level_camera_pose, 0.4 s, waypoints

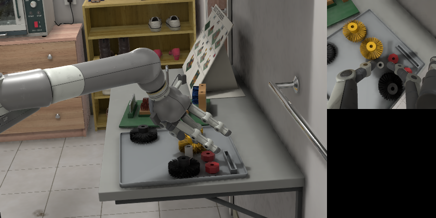R 34 610 1412, 38 86 34, 74 -7 -67, 29, tips 0 -27 175, 30 125 157, 0 25 178, -30 125 157. Camera 690, -2 35 94, 100 5 0
R508653603538586534574493433029t500500500i500500500m500500500r500500500

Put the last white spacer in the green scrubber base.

R509660603538586534574493433030r500499501
